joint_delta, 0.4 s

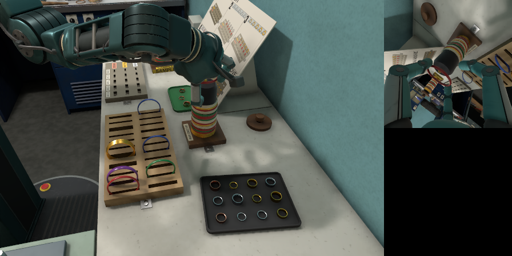R joints 34 42 69 56 -82 150, 608 -154 994, 16 52 -84, -95 -16 -28, 65, tips 0 -44 153, 29 17 151, -38 22 153. Torso joints 706. Base. Camera 536 -700 1325, 7 76 -64, 100 -8 1

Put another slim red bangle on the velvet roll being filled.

R504502469527519491485t500508499i500500500m510494498
